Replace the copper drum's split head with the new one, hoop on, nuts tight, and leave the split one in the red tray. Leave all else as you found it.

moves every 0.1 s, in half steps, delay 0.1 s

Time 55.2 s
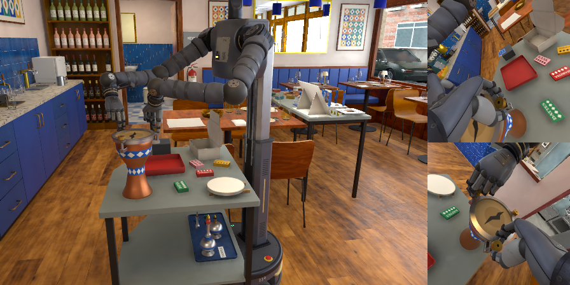C517 R394591606500600500547500412019t516530624i524564625m507564625r490542556l478542551e428542687 L438591595500600500526500403024t515473624i524434625m507434625r490460566l479461559e516544550

L500500500500464500500t502481493i499508497m499508496r500500497l500499498
L503500500500422500500t503474490i498511496m499511495l501500497
L503498500500400500500t502476491l501499497e571540506
L501498501500394503500t503475490i498513496m500512495r500500497l501499498e564554523
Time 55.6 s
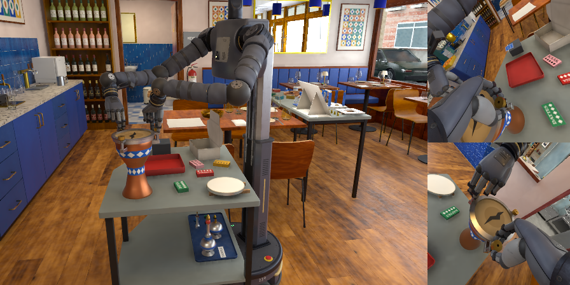C517 R394591606500600500547500412019t515530624i524564625m507564625r490542556l478542551e428542687 L438592595501600500567499425020t515469623i523434625m506435624r490460563l479461556e526548550

L501498501500396503500t503476491l500500498
L499498501499394501500t503477492i499512497m500511496r500500497l500500498
L499498501500390500500t502479493i498511497m499510496r500499497l500500498
L499498501499386501500t502481494i498509498m499509497l500499498
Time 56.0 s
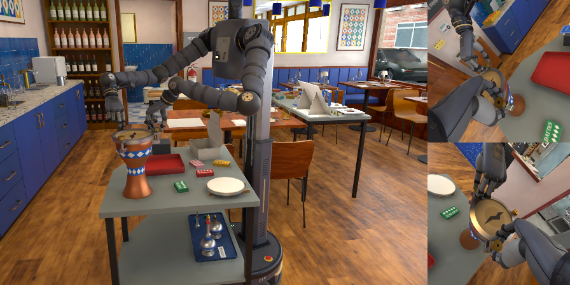C517 R394591606500600500547500412019t515530624i524564625m507564625r490542556l478542551e428542687 L438591596501600501600499494020t514470623i524435625m506435624r490460560l479460554e533559558

L499498501499386501500t502484495i498507498m500507498r500499497l500499498
L497498500499386501500t503486496i499506498m500505498l500499498
L497498500499386499500t503488496i499505498m500505498
L499498501499400499500t501494498i500502499m500502499r500499500l501500500
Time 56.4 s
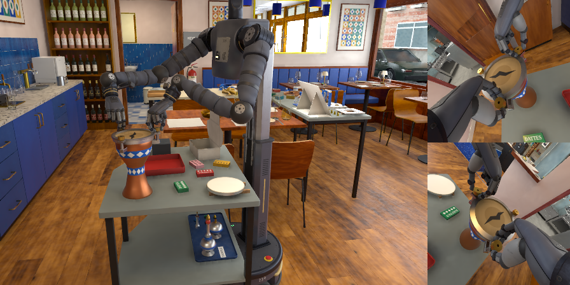C517 R394591606500600500547500412019t515530624i524564625m507564625r490542556l478542551e428542687 L438591596500600501571499570020t514470624i524435625m506435624r490459557l478459551e524570579

L499498501499420499500t499500500i500499500m500499500r500500501l500501501
L500498500497470500500t500501500i500498500m500498500
L501498499497526500500t500502500i500497500m500497500l500500501
L503500497499570499500t500503500i500497500e541488433
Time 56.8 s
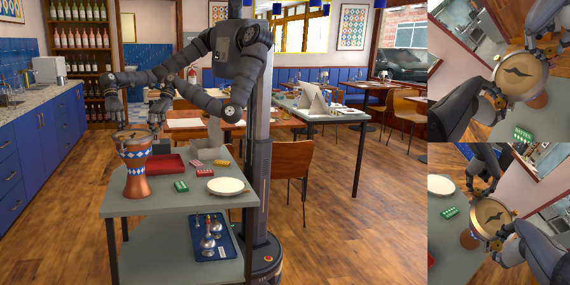C517 R394591606500600500547500412019t516530624i524565625m507564625r490542556l478542551e428542687 L438591596500600500548500588024t514472624i524433625m506433625r490459558l478460552e519572588

L503502497500598497500t500502500i500498500
L501500499500610500500t500502500r500500501l500500501
L500500500501614501500t501502500r500500503l500500502
L500498500500614500500r500500504l500500503
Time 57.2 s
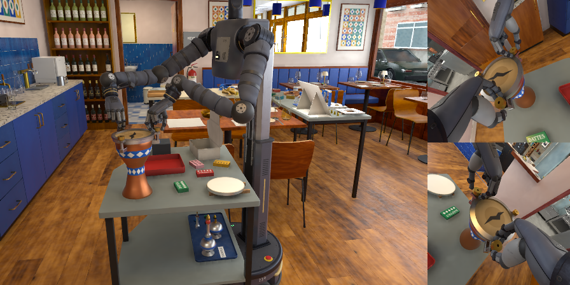C517 R394591606500600500547500412019t515530624i524564625m507564625r490542556l478542551e428542687 L438592596500600499597500525029t514475624i524431625m506431625r490459559l478459554e531565566

L499498499501612499500t501500501i500500501m501500501r500500507l501502506
L499498499503598500500t501496501i500503501m501503501
L499498499501580501500i500504500m500504500l501501503
L499498499501552501500t501497500i500502500m500502500
